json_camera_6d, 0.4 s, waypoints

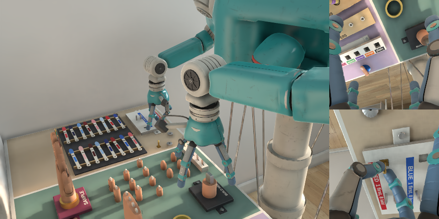R -19 35 1285, 7 89 45, -88 -16 45, 2, tips 0 -8 123, 87 0 116, 0 8 123, -87 0 116. L 85 123 728, 4 88 47, -72 -30 62, 126, tips 0 73 123, 73 0 123, 0 -73 123, -73 0 123. Base. Camera 666, -4 -88 -47
{"right": {"position": [-0.019, 0.035, 1.285], "rotation": [-0.472, 0.429, -0.770, -0.879, -0.159, 0.450], "gripper": 0.002, "thumb": [0.000, -0.008, 0.123], "index": [0.087, 0.000, 0.116], "middle": [0.000, 0.008, 0.123], "ring": [-0.087, 0.000, 0.116]}, "left": {"position": [0.085, 0.123, 0.728], "rotation": [-0.692, 0.366, -0.622, -0.721, -0.301, 0.624], "gripper": 0.126, "thumb": [0.000, 0.073, 0.123], "index": [0.073, 0.000, 0.123], "middle": [0.000, -0.073, 0.123], "ring": [-0.073, 0.000, 0.123]}, "base": [0.000, 0.000, 0.000]}

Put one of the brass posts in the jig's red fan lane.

{"right": {"position": [-0.019, 0.035, 1.285], "rotation": [-0.472, 0.429, -0.770, -0.879, -0.159, 0.450], "gripper": 0.014, "thumb": [0.000, -0.014, 0.123], "index": [0.090, 0.000, 0.114], "middle": [0.000, 0.013, 0.124], "ring": [-0.090, 0.000, 0.114]}, "left": {"position": [0.085, 0.123, 0.728], "rotation": [-0.692, 0.366, -0.623, -0.721, -0.301, 0.624], "gripper": 0.126, "thumb": [0.000, 0.073, 0.123], "index": [0.073, 0.000, 0.123], "middle": [0.000, -0.073, 0.123], "ring": [-0.073, 0.000, 0.123]}, "base": [0.000, 0.000, 0.000]}
